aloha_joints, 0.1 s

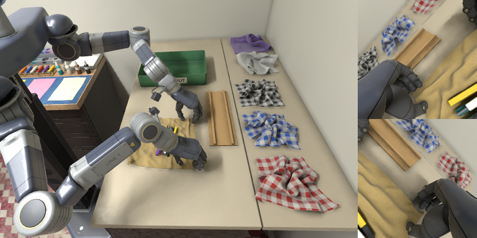R joints 49 71 -77 92 55 -71 27, 576 -204 21, -1 0 -100, 98 21 -1, 35, tips 15 22 124, 21 72 126, 4 72 125, -13 72 122, -28 74 109. L joints 18 84 -88 83 53 -70 58, 574 -1 21, -1 0 -100, -98 21 1, 27, tips 15 -26 124, 21 -68 126, 4 -68 125, -12 -68 121, -28 -70 109. Torso joints 561. Base. Camera 602 -637 641, -7 71 -70, 100 4 -7
[0.306, 1.459, -1.533, 1.451, 0.926, -1.228, 1.014, 0.28, 0.015, -0.026, 0.124, 0.021, -0.068, 0.126, 0.004, -0.068, 0.125, -0.012, -0.068, 0.121, -0.028, -0.070, 0.109, 0.855, 1.248, -1.336, 1.600, 0.965, -1.231, 0.469, 0.36, 0.015, 0.022, 0.124, 0.021, 0.072, 0.126, 0.004, 0.072, 0.125, -0.013, 0.072, 0.122, -0.028, 0.074, 0.109, 0.561, 0.000, 0.000, 0.000]

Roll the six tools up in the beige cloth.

[0.306, 1.451, -1.538, 1.450, 0.916, -1.225, 1.020, 0.28, 0.015, -0.025, 0.124, 0.021, -0.068, 0.126, 0.004, -0.068, 0.125, -0.012, -0.068, 0.122, -0.028, -0.070, 0.109, 0.853, 1.240, -1.341, 1.599, 0.952, -1.228, 0.481, 0.36, 0.015, 0.022, 0.124, 0.021, 0.071, 0.126, 0.004, 0.072, 0.125, -0.013, 0.072, 0.122, -0.027, 0.075, 0.109, 0.561, 0.000, 0.000, 0.000]
